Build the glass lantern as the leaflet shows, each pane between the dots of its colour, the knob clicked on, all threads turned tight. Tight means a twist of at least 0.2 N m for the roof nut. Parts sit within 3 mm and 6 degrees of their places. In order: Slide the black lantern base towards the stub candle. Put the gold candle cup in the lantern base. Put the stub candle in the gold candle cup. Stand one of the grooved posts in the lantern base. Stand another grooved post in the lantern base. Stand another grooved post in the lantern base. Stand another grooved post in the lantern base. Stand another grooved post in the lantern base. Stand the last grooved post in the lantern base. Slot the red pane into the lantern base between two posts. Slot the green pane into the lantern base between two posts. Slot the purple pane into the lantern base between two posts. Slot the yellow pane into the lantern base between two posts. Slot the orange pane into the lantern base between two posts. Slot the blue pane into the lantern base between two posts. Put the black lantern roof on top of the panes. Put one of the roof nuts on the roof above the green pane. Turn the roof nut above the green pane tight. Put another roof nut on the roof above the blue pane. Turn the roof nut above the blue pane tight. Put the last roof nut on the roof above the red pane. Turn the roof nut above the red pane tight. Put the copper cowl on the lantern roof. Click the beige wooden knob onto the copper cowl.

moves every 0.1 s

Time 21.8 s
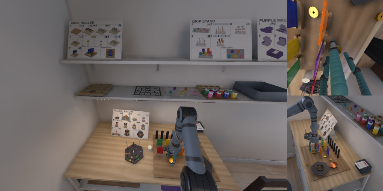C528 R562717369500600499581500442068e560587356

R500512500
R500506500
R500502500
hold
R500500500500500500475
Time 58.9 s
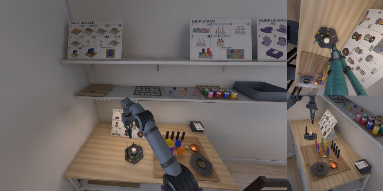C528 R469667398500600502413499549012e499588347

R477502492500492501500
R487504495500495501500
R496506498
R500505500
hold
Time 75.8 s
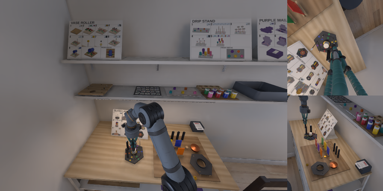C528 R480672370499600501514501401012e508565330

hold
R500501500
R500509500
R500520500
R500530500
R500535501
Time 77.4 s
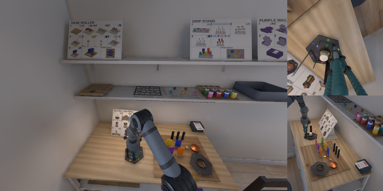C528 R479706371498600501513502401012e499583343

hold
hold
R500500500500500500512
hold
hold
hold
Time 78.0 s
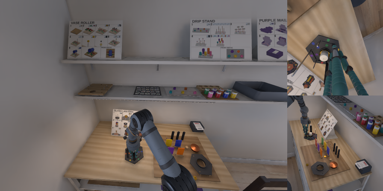C528 R479706371498600501513502401024e499583343

hold
hold
R500488500
R500475500
R500462500
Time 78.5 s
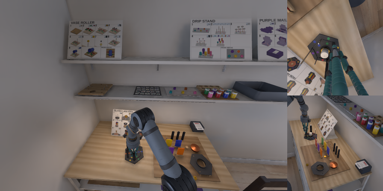C528 R479698370498600502513502401025e500580341

R503456500500499500540
R513462505500496500540
R525472511499493499540
R537486518499490499540
R544497521499487500500
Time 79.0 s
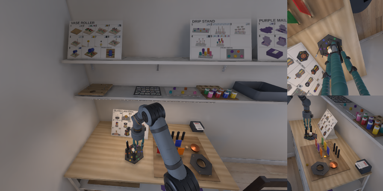C528 R492683376499600502526502403052e511569337

R548502522500486500500
R549503523500486500500
R548503522500486500500
R547503522500486499500
R546503523500487499500
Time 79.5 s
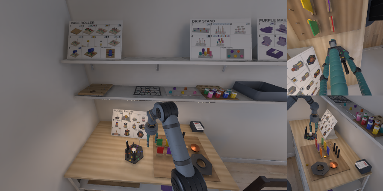C528 R517685388499600501551502414071e528572345

R548504523500487500500
R548504522501486500500
R547503522501486500500
R547503522500486500500
R546503522500487500500
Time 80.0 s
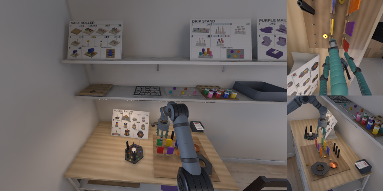C528 R544686401499600501571501430070e546578352

R543503521501488500500
R539503518501489499500
R532502514501491499500
R523501512501493500500
R516501509501495500500
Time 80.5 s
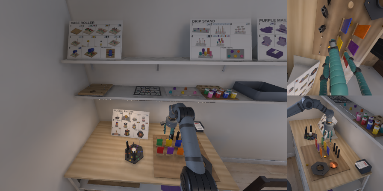C528 R561688409499600501582502443071e558587356

R510501505500497500500
hold
R501500501
hold
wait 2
R508504504501500499474
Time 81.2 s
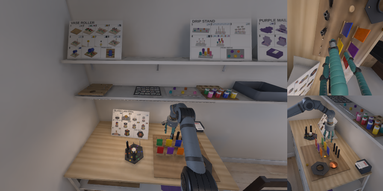C528 R563688410499600501583502445071e559588357

R516508508503500499500
R523512511504501499500
R526513513504501499500
R522514516503501500500
R516515519502501500500
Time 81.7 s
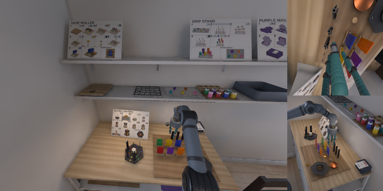C528 R574694416500600506583503444045e565596360

R509517522
R504518522501500499488
R501518517
R501517511
R501515506
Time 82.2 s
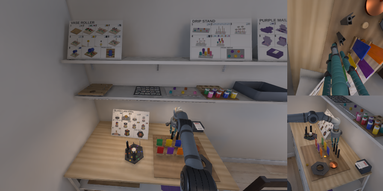C528 R577703425501600507583503444033e566617364

R501512503
R500507501501500500500
hold
hold
R501499501500500500481
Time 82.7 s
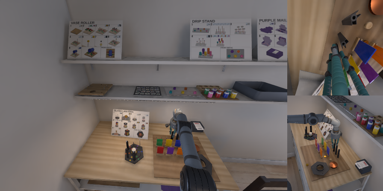C528 R577706426501600508583503444032e566620364

hold
hold
hold
hold
hold
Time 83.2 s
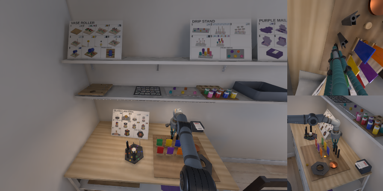C528 R577706426501600507583503444015e566621364

R500499501
R500494501
R500486501
R500479502
R500477502501500500493
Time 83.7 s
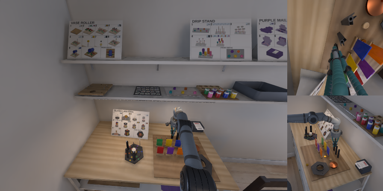C528 R577702426501600507583503444015e566617364

R500484502501500500493
R501492501501500500493
R501499500500500500493
R500499501500500500494
R500500500500500500494
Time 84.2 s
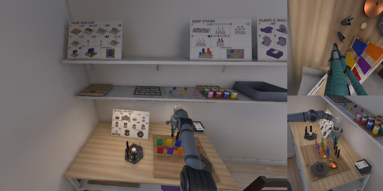C528 R577697426501600508583504444012e566613364

hold
hold
R500500500
hold
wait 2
R488499498
